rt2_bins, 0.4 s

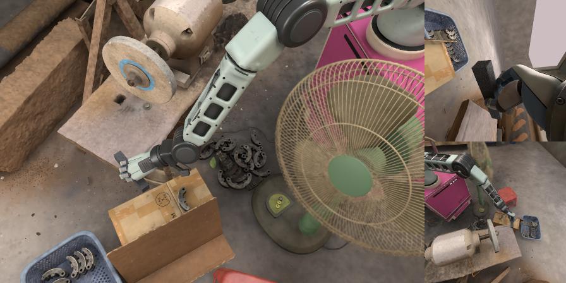R 1135 95 441, 45 -45 -77, 84 50 20, 20, tips 13 22 104, 17 54 105, 3 55 105, -11 51 103, -23 52 92. Camera 1014 559 1362, -13 -48 -87, -97 24 1

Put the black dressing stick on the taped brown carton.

0 130 152 96 129 128 185 238 128 129 128 128 128 128 128 128 128 128 128 128 128 128 128
